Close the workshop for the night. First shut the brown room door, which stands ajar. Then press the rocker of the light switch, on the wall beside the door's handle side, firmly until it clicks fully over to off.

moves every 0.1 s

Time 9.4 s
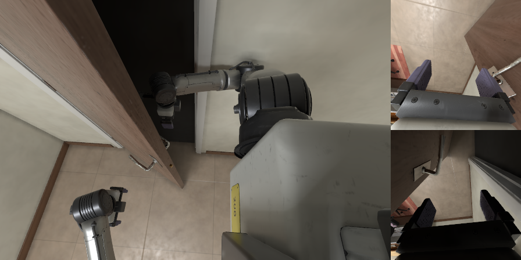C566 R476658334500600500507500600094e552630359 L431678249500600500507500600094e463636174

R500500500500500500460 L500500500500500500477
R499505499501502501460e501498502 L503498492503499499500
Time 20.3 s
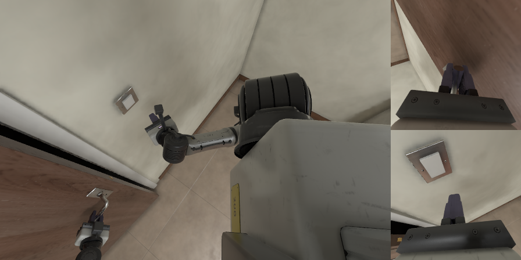C566 R461644325447534577582500557000e559655316 L400697244468556576424437514016e485651165

R496476488509500506500e489504496 L481511530509494491500
R496477488509500506500e489503498 L485510525509495491500
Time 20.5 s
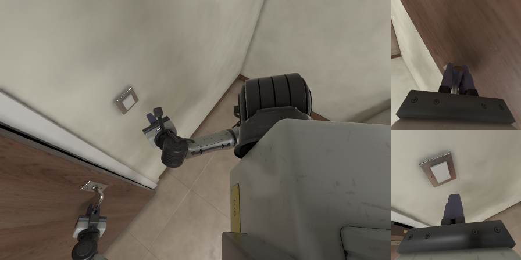C566 R460639323445526579582500557000e557656315 L395698250467553578420440507016e480649174

R497481490508500506500e490503497 L490509518507497492500
R499486492506501504500e493503496 L494507513505498495500
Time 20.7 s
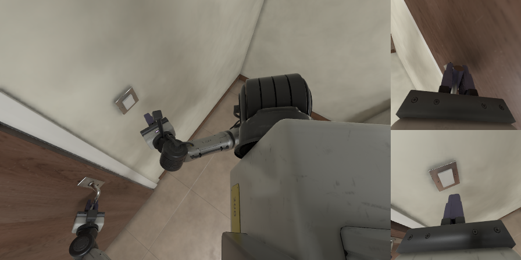C566 R460635321444520581582500557000e555657314 L392699253467551579419442503016e477646181

R500492496504500502500 L498506507
hold
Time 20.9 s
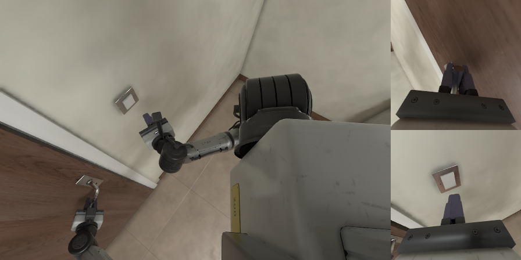C566 R459634320444517581582500557000e554657314 L391699255466550580418442501016e475645183

L505505500501500497500
hold
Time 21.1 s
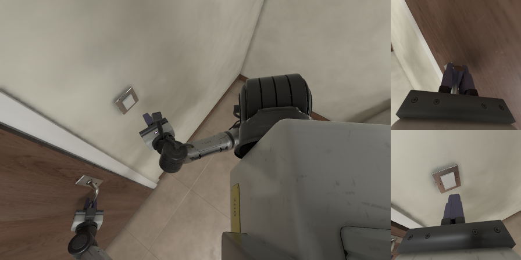C566 R459634320444517581582500557000e554657314 L391699254466550580418442502016e475645183

hold
hold
hold
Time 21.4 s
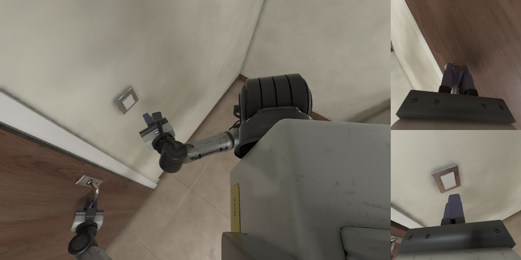C566 R459634320444517581582500557000e554657314 L392699254466550580418442502016e475645183

hold
Le502501506
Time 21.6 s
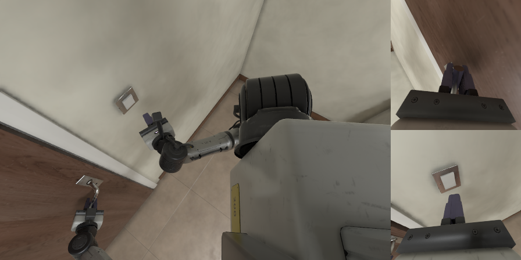C566 R459634320444517581582500557000e554657314 L392699254466550580418442502016e475645183

hold
Le504501510
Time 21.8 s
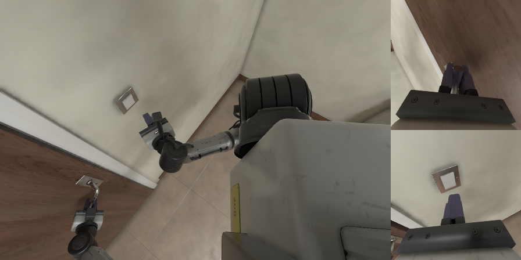C566 R459634320444517581582500557000e554657314 L392699254466550580418442502016e476645184

L502505502
L500505504501499497500
